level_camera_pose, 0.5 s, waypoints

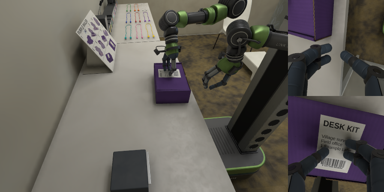R 114 471 696, -4 100 0, -28 -1 96, 27, tips 0 -21 145, 12 25 148, -12 20 146. L 277 457 550, -47 88 1, 88 47 -1, 15, tips 0 17 145, 12 -16 147, -12 -16 147. Base. Camera 571, -2 68 73, 100 3 0
R529618424496600500472499596027t500500500i500500500m500500500 L569614388453588501588547499015t500500500i500500500m500500500 B500500500

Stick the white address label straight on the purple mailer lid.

R529619424497600500472499596025t500499501i500494499m500500501 L570614387453588501588547499016
